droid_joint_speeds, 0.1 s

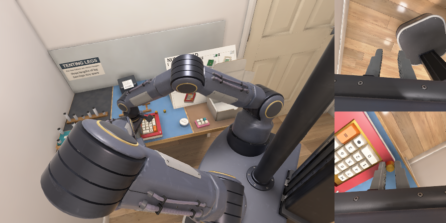R joints -51 72 -43 73 29 56 172, 517 54 909, -1 0 -100, -33 94 1, 15. L joints 15 24 23 119 -40 49 6, 383 202 974, 0 0 -100, -50 -87 0, 27. Torso joints 572. Base. Camera 49 366 1590, 45 -54 -71, -82 -56 -10

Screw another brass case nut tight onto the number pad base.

[0.00, 0.00, 0.00, 0.00, 0.00, 0.00, 0.00, 0.73, 0.00, 0.00, 0.00, 0.00, 0.00, 0.00, 0.00, 0.75, 0.000, 0.000, 0.000, 0.00]
